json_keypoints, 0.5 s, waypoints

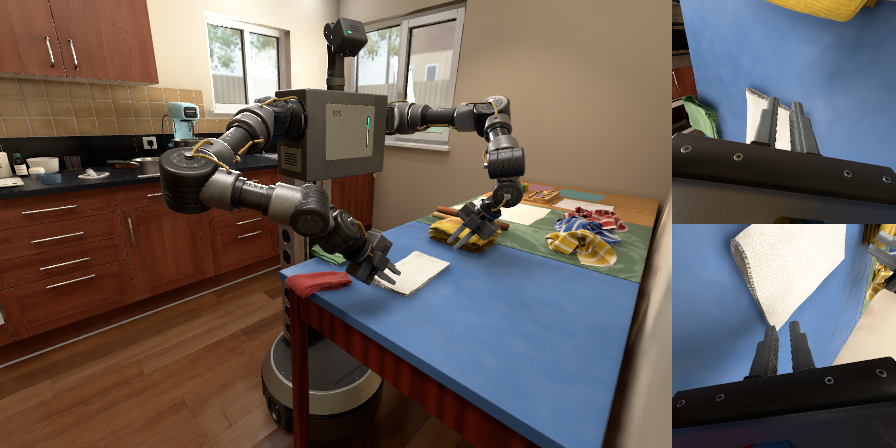R 486 -181 899, 18 73 -66, -2 67 74, 15. L 477 125 905, -52 -15 -84, 84 5 -54, 15. Base. Camera 905 -738 1266, -71 62 -33, 66 75 2
{"right": {"points": [464.4, -268.9, 978.1, 486.6, -193.2, 886.0, 485.8, -169.7, 911.7]}, "left": {"points": [539.9, 143.6, 1005.5, 491.6, 126.2, 895.7, 462.4, 124.6, 914.3]}, "base": [0.0, 0.0, 0.000]}

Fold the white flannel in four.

{"right": {"points": [466.6, -265.6, 996.9, 487.0, -195.7, 899.9, 483.8, -170.4, 923.7]}, "left": {"points": [532.4, 146.8, 1027.9, 491.7, 129.9, 914.9, 461.2, 128.2, 931.5]}}
